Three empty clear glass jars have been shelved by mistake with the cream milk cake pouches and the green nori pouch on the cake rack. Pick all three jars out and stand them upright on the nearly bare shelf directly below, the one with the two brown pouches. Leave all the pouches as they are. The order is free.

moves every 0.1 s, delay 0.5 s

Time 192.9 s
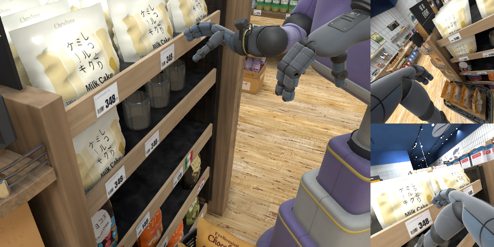C535 R505577445409541500491479597082t517489604i526592607m507592607e586576484 L550558357500600500594500533083t517511604i526408607m507408607e626526312

R499499499
R501499502499500500500
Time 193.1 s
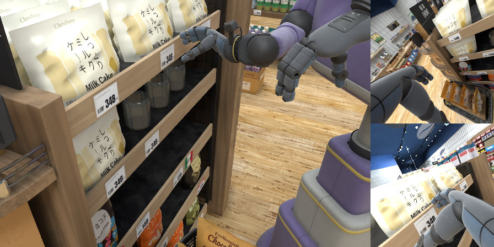C535 R500576441406534510506488599082t517489604i526592607m507592607e580569474 L550558357500600500594500533083t517511604i526408607m507408607e626526312

hold
hold
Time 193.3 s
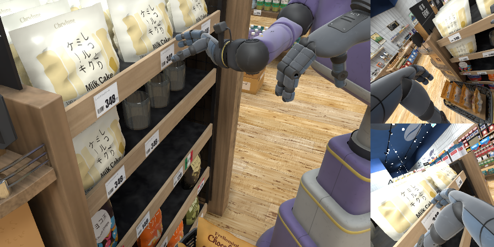C535 R496576438406528518517495598082t517489604i526592607m507592607e576562466 L550558357500600500594500533083t517511604i526408607m507408607e626526312

hold
hold
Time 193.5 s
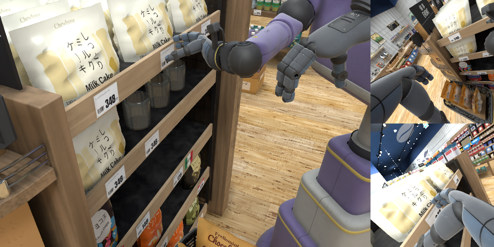C535 R495576437406528520519496598082t517489604i526592607m507592607e575561464 L550558357500600500594500533083t517511604i526408607m507408607e626526312

R502498502 L501498502
R502497503 L502497503
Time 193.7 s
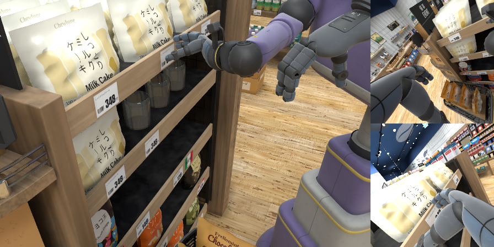C535 R495576438406528519519497598082t517489604i526592607m507592607e575561464 L551558357500600500594500533083t517511604i526408607m507408607e626526312

hold
hold
hold
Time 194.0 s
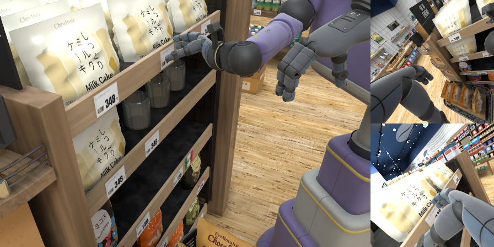C535 R495576437406528519519497598082t517489604i526592607m507592607e575561464 L550558357500600500594500533083t517511604i526408607m507408607e626526312

hold
Rt500495498i500505498m500505498
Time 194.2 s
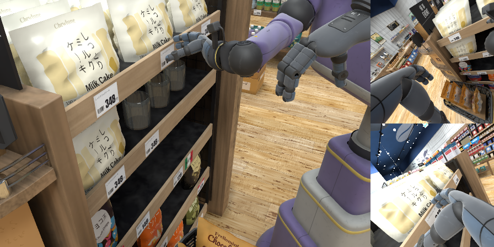C535 R496576438406528519519497598082t517489604i526592607m507592607e575561464 L551558358500600500594500533083t517511604i526408607m507408607e626526312

Rt500488494i500512493m500512493
Rt499484490i500518488m500516490
Rt499485488i500516487m500516488
Ri500510491
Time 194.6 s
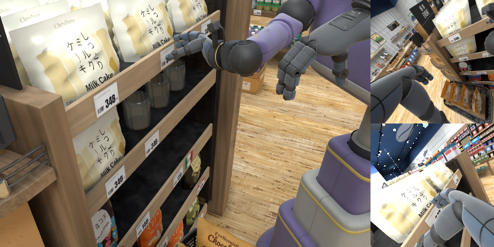C535 R495576438406528519519497598082t517489604i526592607m507592607e575561464 L551557358500600500594500533083t517511604i526408607m507408607e626526312

hold
Rt501498497
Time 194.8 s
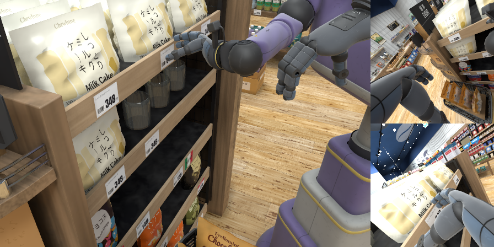C535 R495576438406528519519497598082t517485602i526597604m507597604e575561464 L551557358500600500594500533083t517511604i526408607m507408607e626526312

Rt501499499
R501500502
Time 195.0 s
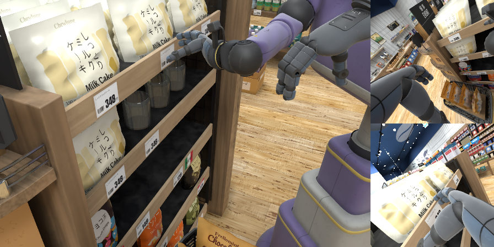C535 R495576438406528519519497598082t516474596i526608597m507608597e575561464 L551557358500600500594500533083t517511604i526408607m507408607e626526312

R501503502e497501501 L501503501e499509502
R501508502e495507502 L500509501e499520503
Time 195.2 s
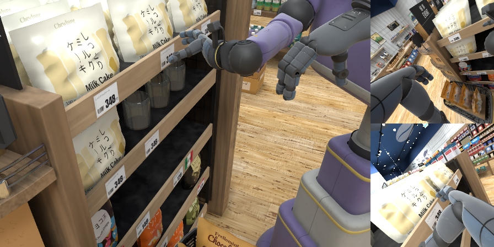C535 R495576438406528519519497598082t516470591i526612593m507612593e575561464 L551557358500600500594500533083t517511604i526408607m507408607e626526312

R501514501e496514501 L500514502e498528504
R501519501e497519500 L501518502e498531504
R501523502e498520500 L501523501e499533504
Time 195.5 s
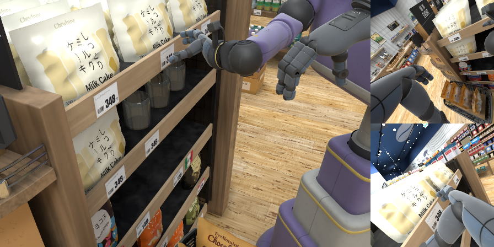C535 R495576438406528519519497598082t517470590i526613592m507613592e575561464 L551557358500600500594500533083t517511604i526408607m507408607e626526312

R501524502e499519499 L500523501500500500500e500532504
R501521501e498519499 L501521502e499529503
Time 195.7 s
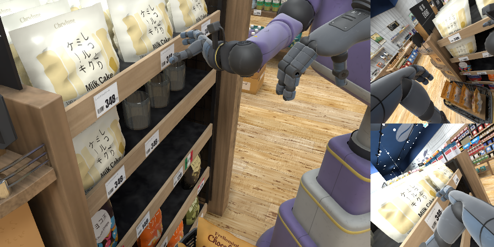C535 R496577438406528519519497598082t517469590i526613592m507613592e574563465 L551559358500600500594500533083t517511604i526408607m507408607e626530312

R501519501e497519500 L501519502e498527502
R501519502e496520501 L501518501e498526502
